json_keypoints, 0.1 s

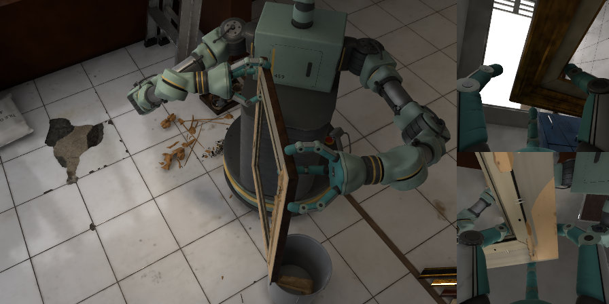R 348 -57 973, -34 94 1, -78 -29 56, 75, tips 0 -45 146, 36 25 146, -42 21 147. L 674 61 1028, 34 -94 1, -62 -24 -74, 111, tips 0 65 147, 54 -31 146, -55 -31 147. Camera 1131 64 1713, -57 -16 -81, -26 97 -1
{"right": {"points": [388.0, -169.8, 971.2, 384.7, -43.2, 946.3, 310.7, -70.3, 999.0], "thumb": [0.0, -45.0, 145.6], "index": [36.1, 25.2, 146.0], "middle": [-42.3, 20.9, 146.6]}, "left": {"points": [633.2, 173.8, 1026.4, 633.3, 45.5, 979.5, 714.8, 76.4, 1076.8], "thumb": [0.0, 64.6, 146.7], "index": [54.3, -30.8, 146.3], "middle": [-54.8, -31.4, 146.5]}}

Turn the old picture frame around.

{"right": {"points": [387.7, -169.9, 972.5, 379.5, -45.3, 952.6, 316.0, -68.3, 995.3], "thumb": [0.0, -15.9, 137.6], "index": [1.6, -1.5, 129.4], "middle": [1.7, 2.9, 128.6]}, "left": {"points": [630.1, 181.5, 1026.1, 630.4, 53.3, 979.6, 711.5, 84.0, 1075.7], "thumb": [0.0, 65.4, 145.7], "index": [53.3, -30.4, 146.4], "middle": [-52.7, -30.4, 146.5]}}
